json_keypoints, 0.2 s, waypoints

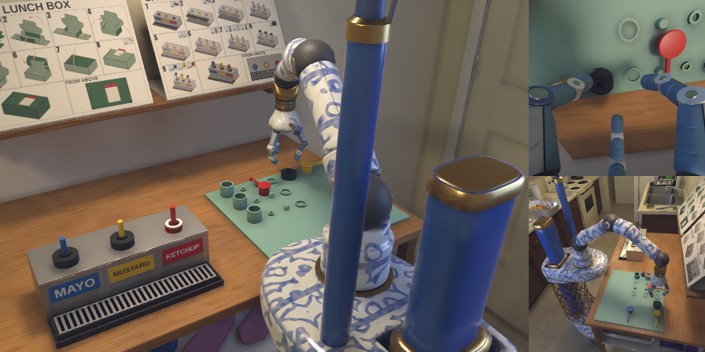R 600 -197 100, 0 1 -100, 65 76 1, 66, tips 0 -41 146, 36 20 146, -35 21 146. Base. Camera -551 630 790, 73 -49 -47, -54 -84 2
{"arm": {"points": [600.1, -198.9, 220.1, 571.6, -229.7, 99.7, 627.7, -164.8, 100.4], "thumb": [0.0, -41.0, 146.4], "index": [35.6, 20.2, 146.2], "middle": [-34.9, 20.9, 146.1]}, "base": [0.0, 0.0, 0.000]}

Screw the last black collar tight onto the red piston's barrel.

{"arm": {"points": [610.8, -227.8, 204.7, 584.2, -260.3, 84.4, 637.8, -193.4, 85.0], "thumb": [0.0, -41.7, 146.4], "index": [35.7, 20.4, 146.2], "middle": [-34.9, 21.8, 146.0]}, "base": [0.0, 0.1, 0.000]}
